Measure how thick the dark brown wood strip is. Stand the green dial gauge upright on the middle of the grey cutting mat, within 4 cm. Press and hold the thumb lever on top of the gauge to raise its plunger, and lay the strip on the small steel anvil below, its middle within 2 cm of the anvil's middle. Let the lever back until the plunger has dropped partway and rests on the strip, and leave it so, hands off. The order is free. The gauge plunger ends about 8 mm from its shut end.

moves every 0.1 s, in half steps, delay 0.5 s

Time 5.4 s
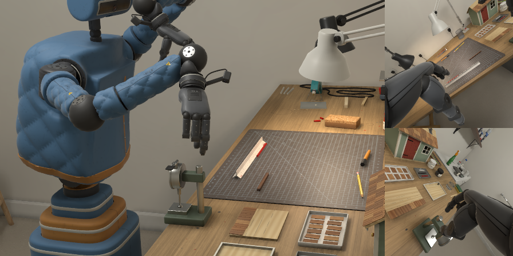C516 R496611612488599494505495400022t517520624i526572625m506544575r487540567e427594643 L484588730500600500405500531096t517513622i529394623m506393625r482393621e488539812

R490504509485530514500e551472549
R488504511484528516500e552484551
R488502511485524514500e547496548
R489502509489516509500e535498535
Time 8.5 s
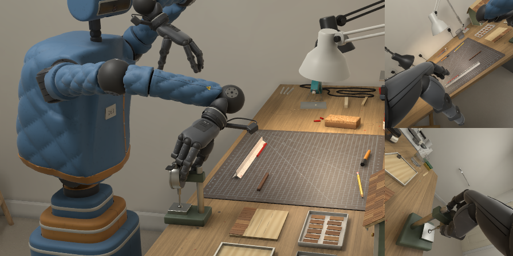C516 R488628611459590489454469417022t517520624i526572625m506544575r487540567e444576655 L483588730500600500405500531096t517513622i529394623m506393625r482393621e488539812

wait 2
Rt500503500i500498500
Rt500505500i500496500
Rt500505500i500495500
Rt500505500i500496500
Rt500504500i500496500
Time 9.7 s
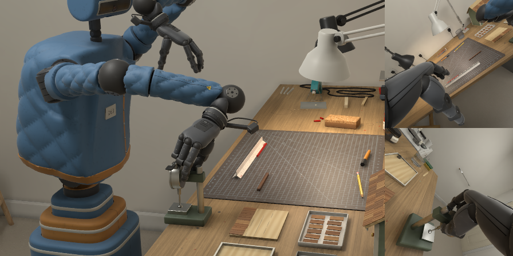C516 R489628611459590489454469417014t517525624i525567625m506544575r487540567e444576655 L483588730500600500405500531096t517513622i529394623m506393625r482393621e488539812

Rt502526491i498478490m500500497r500500497
Rt502522493i498481492
R497490503t502515496i499487495m500500497r500500497
R497472503t503517495i499484494m500500497r500500497
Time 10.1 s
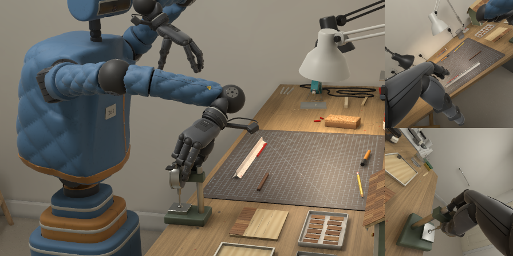C516 R489628611459590489454469417011t517527624i525563625m506544575r487540567e444576655 L484588730500600500405500531096t517513622i529394623m506393625r482393621e488539812

R497452503t503521493i498481492m500500497r500500497
R496442505t504525491i498478490m500500497r500500497
R497448503t504526490i499480490m500500497r500500497
R497474501t503518492i499487493m500500497e507490511
Rt501492503i501511505m500500507r500500507
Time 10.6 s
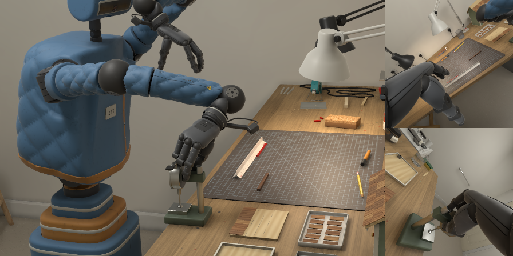C516 R489628611459590490453469417007t516529623i525562624m506544572r487540564e444576655 L484588730500600500405500531096t517513622i529394623m506393625r482393621e488539812

Rt501496503i501508505
Rt501497503
Rt500501502i500500502
Rt500503501i499496501
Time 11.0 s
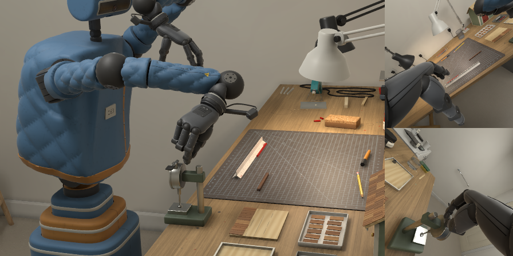C516 R488618611459591489453469417000t516541620i524549620m506544568r487540560e443572656 L483588731500600500405500531096t517513622i529394623m506393625r482393621e488539812

Rt500495500i500503500
Rt500489500i501509499
Rt500483500i501516499
hold
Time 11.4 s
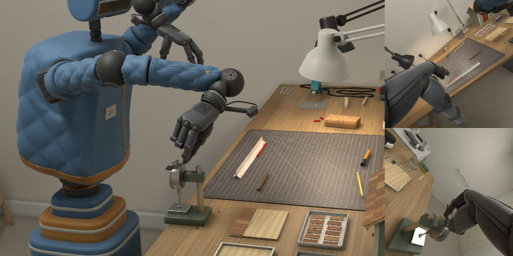C516 R488617611459590489454469417000t517537623i524557625m506544574r487540566e443571656 L484588730500600500405500531096t517513622i529394623m506393625r482393621e488539812

hold
hold
hold
hold
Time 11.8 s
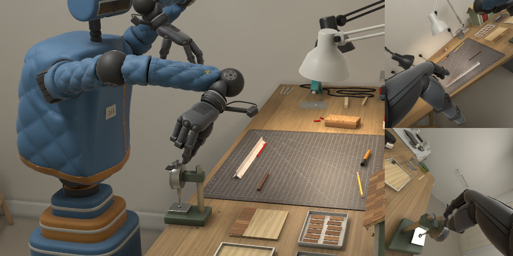C516 R488617611459590489454469417000t517534624i525558625m506544575r487540567e443571656 L483588730500600500405500531096t517513622i529394623m506393625r482393621e488539812

R499498504
R499508502506502502500
R503520499512504502500
R503530499515506501500
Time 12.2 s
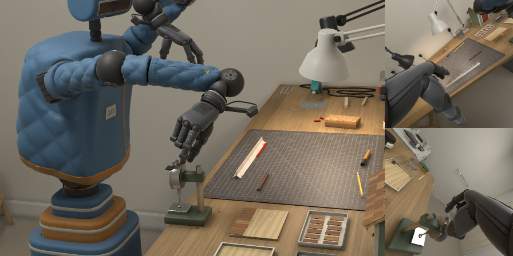C516 R488617611459590489454469417020t517522624i526571625m506544575r487540567e443571656 L483588730500600500405500531096t517513622i529394623m506393625r482393621e488539812

R500532500515506501500
R497530501510504501500
R497526503
R494514504
hold
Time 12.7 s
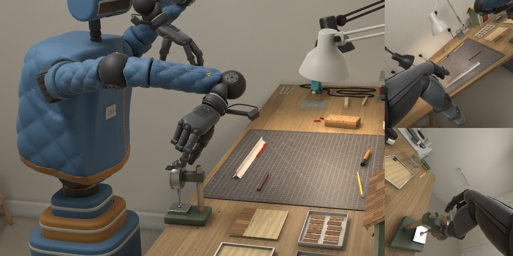C516 R489620610458590494453472416020t517521624i526571625m506544575r487540567e446573657 L483588730500600500405500531096t517513622i529394623m506393625r482393621e488539812

hold
hold
Rt500504500i500498500
Rt500507500i499496500
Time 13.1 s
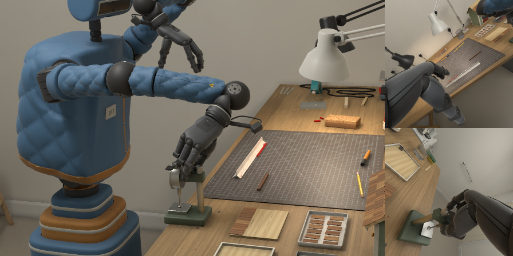C516 R489627610457590503450479416020t517521624i526571625m506544575r487540567e449579659 L484588730500600500405500531096t517513622i529394623m506393625r482393621e488539812

hold
Rt500505500i499496500
Rt500504500i499496500
Rt500500499i499496500
Ri499496500
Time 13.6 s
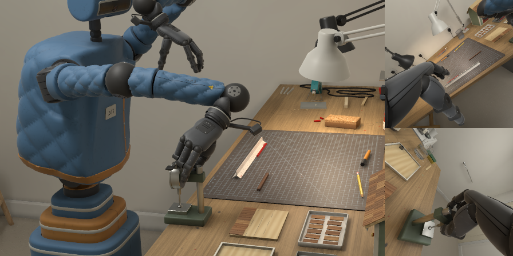C516 R489628610457590502450478416020t517522624i526571625m506544575r487540567e448579658 L483588730500600500405500531096t517513622i529394623m506393625r482393621e488539812

Rt500499500i499496500
R497496503t501505499i500496499
Rt502518495i499484494m500500497r500500497
Rt503525492i498479491
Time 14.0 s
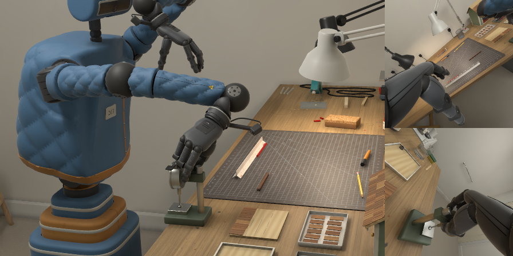C516 R489628610457590502450478416012t517528624i525567625m506544575r487540567e448579658 L484588730500600500405500531096t517513622i529394623m506393625r482393621e488539812

Rm500500497r500500497
Rt503523492i498478490m500500497r500500497
Rt504525491i498476489m500500497r500500497
Rt505528489i498473487m500500497r500500497
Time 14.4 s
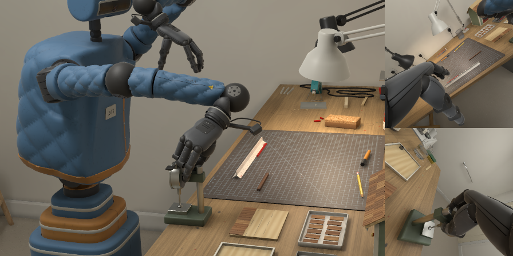C516 R489628610457590502450478416010t516527624i525562625m506544575r487540567e448579658 L483588730500600500405500531096t517513622i529394623m506393625r482393621e488539812

Rt505531487i497470485m500500497r500500497
Rm500500497
Rm500500497r500501497
Rm500500497
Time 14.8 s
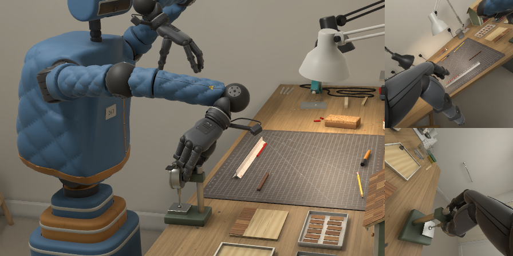C516 R489628610457590502450478416006t516530623i525561624m506544571r487540563e448579658 L484588730500600500405500531096t517513622i529394623m506393625r482393621e488539812

hold
R494494504m500501498r500501499
hold
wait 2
R497488503
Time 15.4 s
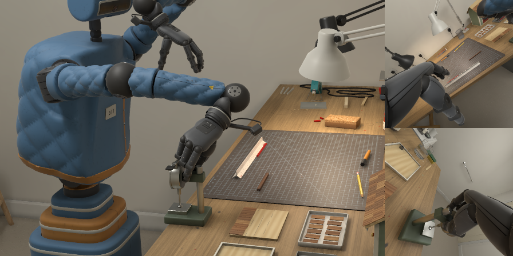C516 R489628610457590502450478416006t515531623i525561624m506544565r487541558e448579658 L484588730500600500405500531096t517513622i529394623m506393625r482393621e488539812

R497478503
R497466503
R496454505
R496448507t508532487r500501499
R498444506
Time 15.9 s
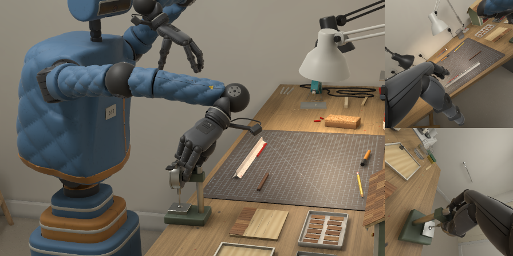C516 R489628611457590502450478416006t515531623i525561624m506545564r487542557e448579658 L484588730500600500405500531096t517513622i529394623m506393625r482393621e488539812

R499458504e513490519
Re514498515
hold
hold
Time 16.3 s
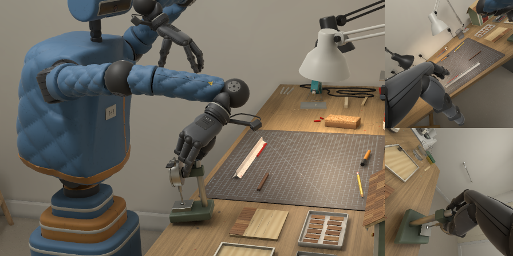C516 R489624610457590503450479416006t514530623i525560624m506545564r487542557e448577658 L484588730500600500405500531096t517513622i529394623m506393625r482393621e488539812

hold
hold
hold
R496488507t509532486
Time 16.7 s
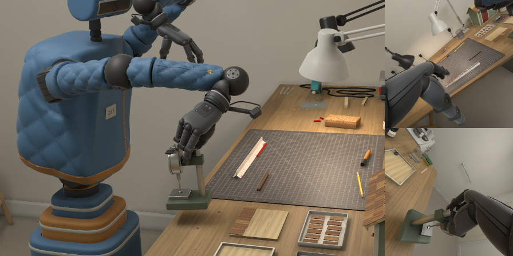C516 R489618610457590502450479416006t514530623i525560624m506545564r486543556e448574659 L484588730500600500405500531096t517513622i529394623m506393625r482393621e488539812

hold
hold
R496490505
hold
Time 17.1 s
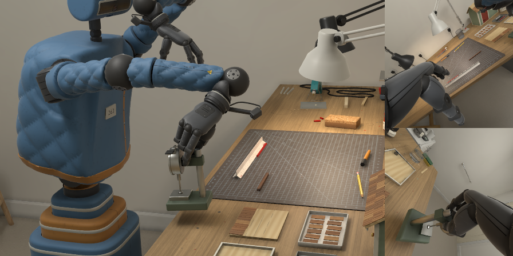C516 R489618610457590502450478416007t514530623i525560624m506545564r486543556e448574659 L484588730500600500405500531096t517513622i529394623m506393625r482393621e488539812

R504490514500494500500
R518488529500482500500
R532486544499472502500
R539486553499466502500e508484513
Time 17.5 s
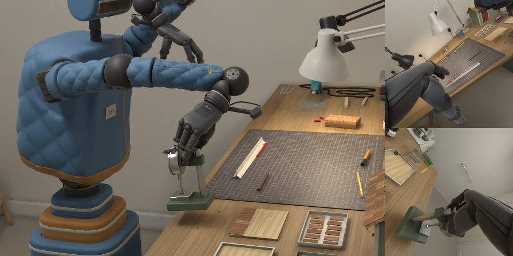C516 R489618611457590502450479416007t517530623i525561625m506545564r486543556e448573659 L484588730500600500405500531096t517513622i529394623m506393625r482393621e488539812

R542488556500464500500t505532486e508480515
R542488556500464500500e509484516
R542488556500464500500e511488516
R542488556500464500500e509490516
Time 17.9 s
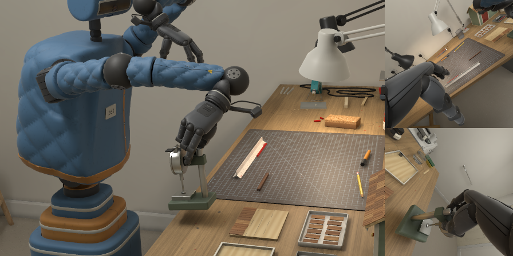C516 R491618613457590500456479413007t518530623i525561625m506545564r486543556e447572659 L484588730500600500405500531096t517513622i529394623m506393625r482393621e488539812

R542486556501464498500e511488516
R542488556502462501500e513492517
R542488556502462501500e513490519
R542488556500464500500e515492520
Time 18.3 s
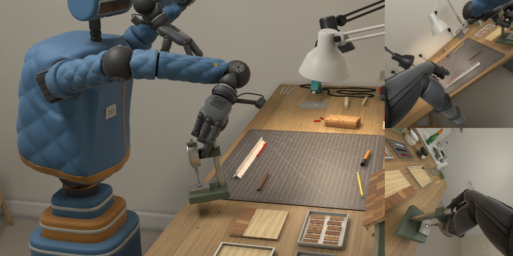C516 R500618624457590488481478404007t517530623i525561625m506545564r486543556e447568660 L484588730500600500405500531096t517513622i529394623m506393625r482393621e488539812

R541488554500464500500e513496517
R541486554500464500500e511496516
R540486556500464500500e511496516
R540486556501462498500e509492516
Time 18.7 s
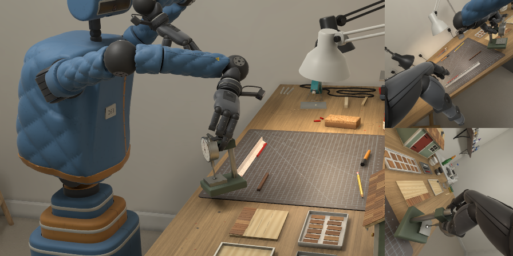C516 R509617634462590478505479402007t516530623i525561625m506545564r486543556e448565663 L483588730500600500405500531096t517513622i529394623m506393625r482393621e488539812

R540488556502462501500e511496516
R541488554502464501500e515500518
R541488554500464500500e515500518
R540486556501462498500e512500515
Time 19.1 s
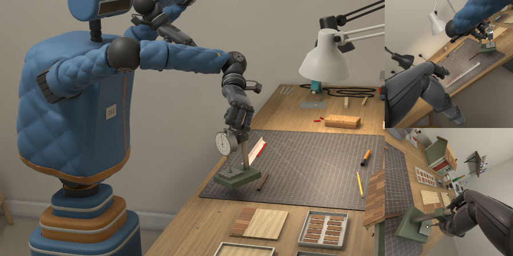C516 R520617646469590468536480409007t516530623i525561625m506545564r486543556e450563666 L484588730500600500405500531096t517513622i529394623m506393625r482393621e488539812

R540488556501462498500e510500514
R539488553500464500500e510502514
R539488553500464500500e512504515
R541488554502462501500e513508513
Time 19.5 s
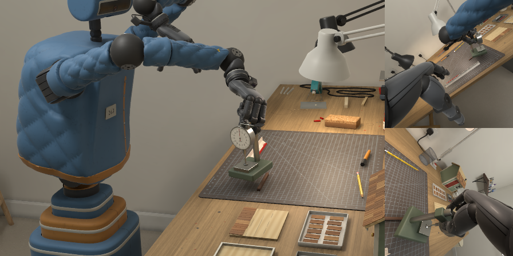C516 R530617657479590461561481423007t516530623i525561625m506545564r486543556e452562669 L484588730500600500405500531096t517513622i529394623m506393625r482393621e488539812

R541486554502462501500e516508516
R539488553501464498500e513510513
R539488553501464498500e516510516
R539486553500464500500e515510518
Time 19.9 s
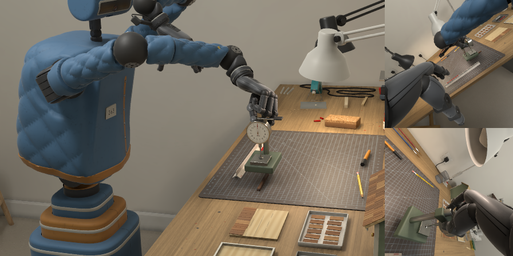C516 R539617667489590457578481440007t516530623i525561625m506545564r486543556e453561671 L484588730500600500405500531096t517513622i529394623m506393625r482393621e488539812

R539486553500462500500e517514518
R539488553502462501500e520522517
R538494551503464499500e520524517
R536508550501464498500e521528520
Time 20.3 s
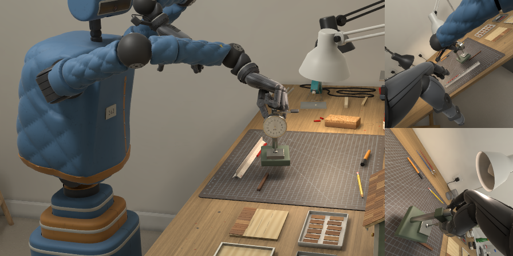C516 R550617680503590457593482468007t516530623i525561625m506545564r486543556e456563674 L484588730500600500405500531096t517513622i529394623m506393625r482393621e488539812

R527522539500472500500e520532517
R511528518e514530509
R497528508e509522505
R494516506497500497500e508510507
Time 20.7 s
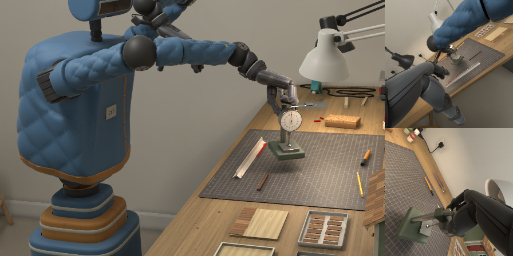C516 R561616691514590460598483496007t516530623i525561625m506545564r486543556e459566677 L484588730500600500405500531096t517513622i529394623m506393625r482393621e488539812

R493500508495500496500e506502508
R492498512492500497500e507502511
R492496512492500497500e505500510
R492496510493500496500e506502508
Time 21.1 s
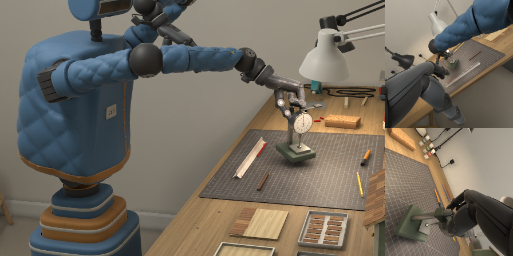C516 R567622698521591463597483515007t517530623i525561625m506545564r486543556e462571679 L484588730500600500405500531096t517513622i529394623m506393625r482393621e488539812

R493494508493500496500e504500508
R492496510492500497500e507502511
R493494508e506504508
Re504504506
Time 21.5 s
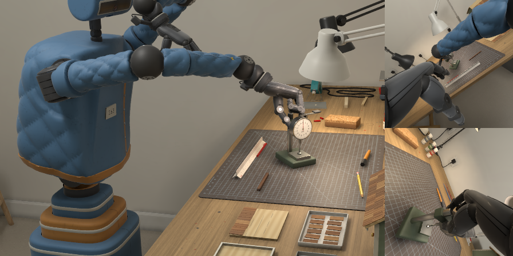C516 R567626700523589460597482515007t516530623i525561625m506545564r486543556e463572680 L484588730500600500405500531096t517513622i529394623m506393625r482393621e488539812

hold
R496494505
hold
R497500503t503517495i499484494
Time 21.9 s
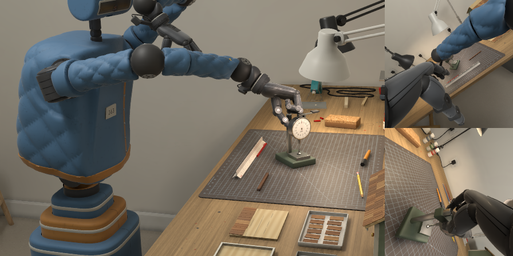C516 R566627701525586456597480516007t516530623i525561625m506545564r486543556e463571681 L484588730500600500405500531096t517513622i529394623m506393625r482393621e488539812

Rt501500500i500499500
Rt500499500i500501500
Rt500499500i500501500
Rt500499500i500502500
Rt501498500i500502500
Rt502492500i501508500m500499504r500498504
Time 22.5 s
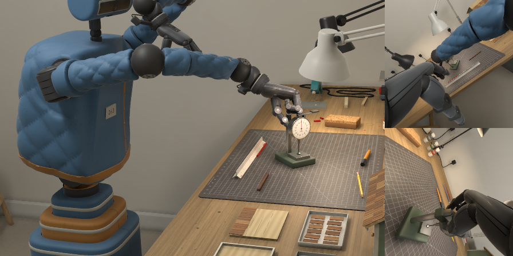C516 R566627701525586455597480517007t516530623i525561625m506545564r486543556e463572681 L483588730500600500405500531096t517513622i529394623m506393625r482393621e488539812

Ri501507500m500498507r500497506
Rt501496500m500498507r500498507
Rm500500506r500499506
R493482508t500501500m500501505r500500505
R484454522
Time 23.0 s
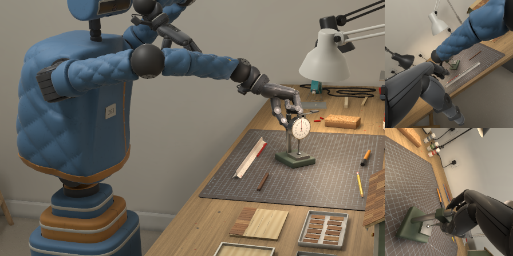C516 R566627701525586455597480517011t515527624i525564625m506545564r486543556e463572681 L484588730500600500405500531096t517513622i529394623m506393625r482393621e488539812

R481438532m500500502
R481440532e497466516
R486458523
R492480510
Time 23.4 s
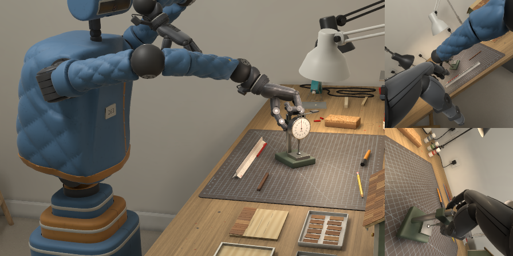C516 R566627701525586455597480517020t517521624i526571625m506543571r487540563e463572681 L484588730500600500405500531096t517513622i529394623m506393625r482393621e488539812

R497494503
hold
hold
hold
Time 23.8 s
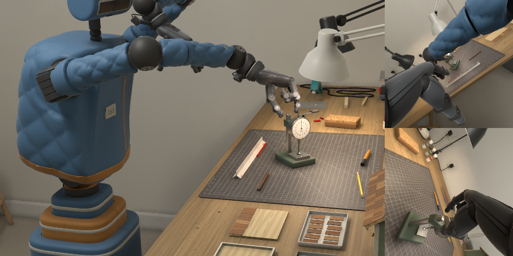C516 R563617707525586455597480517020t517521624i526571625m506544575r487540566e461565682 L483588730500600500405500531096t517513622i529394623m506393625r482393621e488539812

R498496499
R499498496
R501498496
hold
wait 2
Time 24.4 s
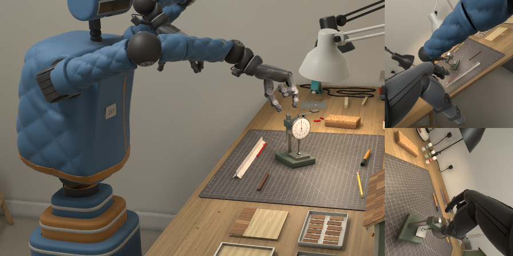C516 R562614708525586455597480517020t517521624i526571625m506544575r487540567e461564683 L484588730500600500405500531096t517513622i529394623m506393625r482393621e488539812

Lt501500500i500499500
Lt520488503i501493497m500496500r500499500
Lt550459496i502480489m500486497r499491497
Lt559429478i503472482m500467488r498484493
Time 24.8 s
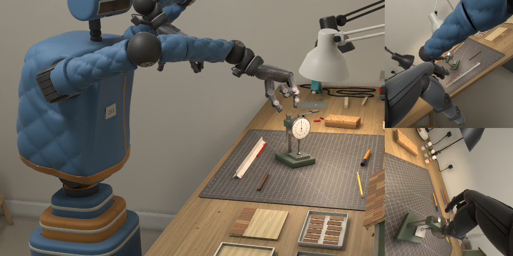C516 R562615708525586455597480517020t517521624i526571625m506544575r487540567e461564683 L484588730500600500405500531096t517513622i529394623m506393625r482393621e488539812

Lt536411458i504468474m500467485r497471483
Lt498422456i502480482m500472483
Lt480451471m500486489
Lt483480489i500499499m500493492r499495495
Lt491497502i500501501m500508506r500501500
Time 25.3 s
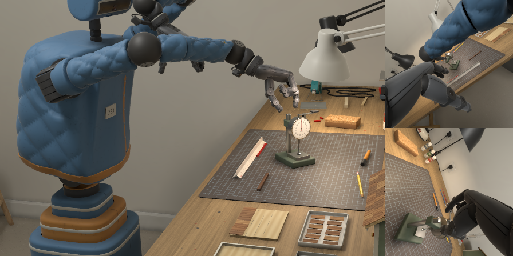C516 R562615708525586455597480517020t517521624i526571625m506544575r487540567e461564683 L484588730500600500405500531091t552491623i530383618m506384623r482388620e488539812

Lt493508511i499512510m500557522r503531516
Lt486514516i498516513m500600498r508581508
Lt477518515i498519514m500595456r508596467
Lt480514509i498514508m500554440r505566442
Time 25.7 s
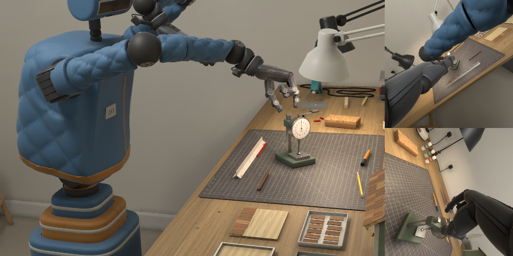C516 R562615708525586455597480517020t517521624i526571625m506544575r487540567e461564683 L484588730500600500405500531030t567402576i533361601m506350605r479362604e488539812

Lt486507503i499511506m500513460r501523451
Lt495505502i499509504
Lt497503502m500500496r500500494
Lt498502501r500499496
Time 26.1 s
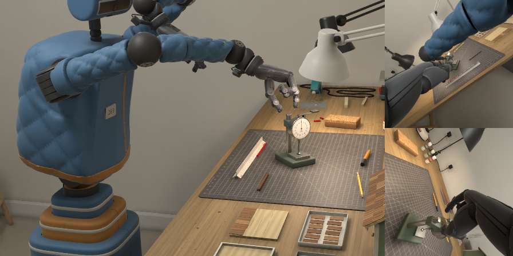C516 R562615708525586455597480517020t517521624i526571625m506544575r487540567e461564683 L484588730500600500405500531002t558407586i532371610m506406625r482397620e488539812

Rt500496501i501506501
Rt500485502i502518502 Lt499500499
Rt500475500i502526500 Lt500500499
Rt500471497i502525498
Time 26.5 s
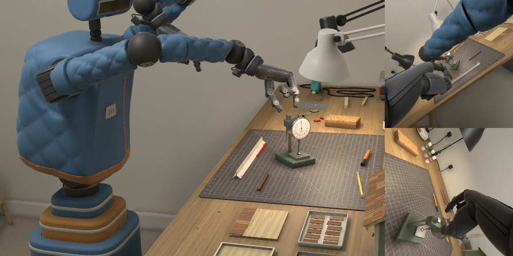C516 R562615708525586455597480517020t517521624i526571625m506544575r487540567e461564683 L484588730500600500405500531000t537421595i530388620m506460566r487463563e488539812

Ri502518497
hold
hold
Rt500498500
